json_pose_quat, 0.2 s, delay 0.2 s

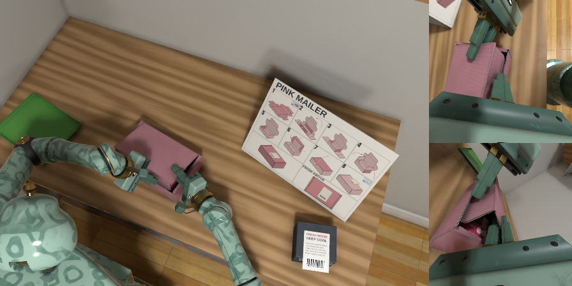R 496 -60 936, 42 90 -13, 35 -3 94, 6. L 440 -11 929, 25 -45 -86, -94 11 -33, 0. Base. Camera 107 -379 2100, 41 19 -89, 42 -91 0
{"right": {"position": [0.496, -0.060, 0.936], "rotation": [0.036, 0.282, 0.697, 0.658], "gripper": 0.006}, "left": {"position": [0.440, -0.011, 0.929], "rotation": [0.050, 0.613, -0.743, 0.263], "gripper": 0.000}, "base": [0.000, 0.000, 0.000]}

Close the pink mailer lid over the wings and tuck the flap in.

{"right": {"position": [0.494, -0.058, 0.934], "rotation": [0.032, 0.278, 0.698, 0.659], "gripper": 0.000}, "left": {"position": [0.436, -0.010, 0.951], "rotation": [0.047, 0.613, -0.743, 0.266]}}
